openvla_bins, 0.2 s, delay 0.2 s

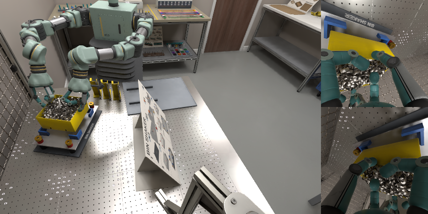R -543 -12 839, -1 95 31, 88 -14 46, 11, tips 0 -2 148, 17 10 108, -16 10 108. L -377 8 830, -17 93 32, 78 32 -54, 10, tips 0 1 147, 17 -9 108, -16 -10 108. Base. Camera 767, 6 -72 -69

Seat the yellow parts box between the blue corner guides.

128 128 128 128 128 128 45 128 128 128 128 128 128 128 128 128 128 128 128 128 128 128 46 128 128 128 128 128 128 128 128 128 128 128 128
